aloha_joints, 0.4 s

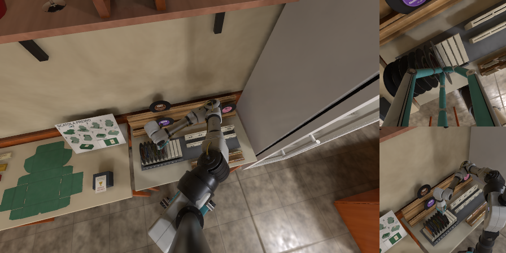R joints 53 55 -79 131 62 -92 -104, 402 -198 196, -3 -5 -100, -100 3 3, 0, tips 0 -5 198, 5 4 200, -4 1 199. Torso joints 531. Base. Head -49 64. Camera 15 -56 1270, 29 -32 -90, -75 -66 0
[0.929, 0.952, -1.382, 2.285, 1.085, -1.607, -1.812, 0.00, 0.000, -0.005, 0.198, 0.005, 0.004, 0.200, -0.004, 0.001, 0.199, 0.531, 0.000, 0.000, 0.000, -0.850, 1.121]

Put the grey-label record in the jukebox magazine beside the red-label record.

[0.895, 0.942, -1.406, 2.251, 1.034, -1.569, -1.824, 0.13, 0.000, 0.011, 0.191, -0.019, -0.011, 0.187, 0.018, -0.010, 0.187, 0.531, 0.000, 0.000, 0.000, -0.848, 1.121]
